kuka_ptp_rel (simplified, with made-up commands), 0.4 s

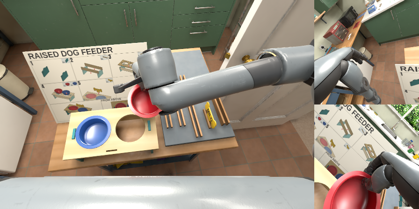R joints 72 46 -83 134 36 -81 91, 437 50 196, 1 1 -100, 95 31 1, 0, tips 17 40 122, 24 53 123, 6 53 123, -13 37 59. L joints 32 134 -42 128 81 -53 79, 468 500 333, -1 0 -100, -71 -70 0, 96, tips 17 13 122, 29 -106 123, 6 -107 125, -18 -107 121. Torso joints 747. Base. Head 0 60. Camera 117 0 625, 50 0 -87, 0 -100 0

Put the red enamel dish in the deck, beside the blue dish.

R: PTP_REL {A1 2.48, A2 -12.83, A3 -3.30, A4 -2.55, A5 -1.73, A6 -4.81, A7 5.12}
L: PTP_REL {A1 0.11, A2 0.00, A3 0.26, A4 -0.03, A5 0.25, A6 -0.30, A7 -0.14}
SET_torso({t1 -1.5})
